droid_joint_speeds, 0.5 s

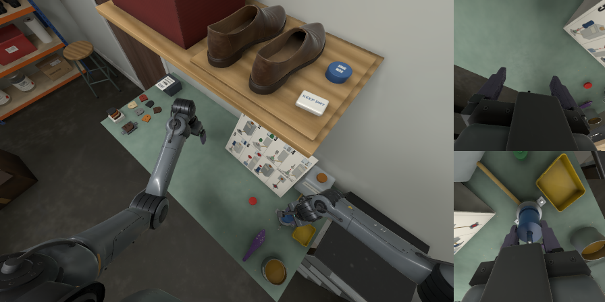R joints 59 38 -102 86 -56 -22 -172, 408 -220 74, 0 0 -100, -80 -60 0, 47. L joints 23 4 7 80 2 -103 -10, 553 325 208, 0 0 -100, 0 -100 0, 94. Torso joints 703. Base. Camera 217 23 935, 40 16 -90, 37 -93 0

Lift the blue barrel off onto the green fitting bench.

[-0.04, 0.01, 0.06, 0.00, -0.02, -0.02, 0.20, 0.34, 0.00, 0.00, 0.00, 0.00, 0.00, 0.00, 0.00, 0.00, 0.000, 0.000, 0.000, 0.000]
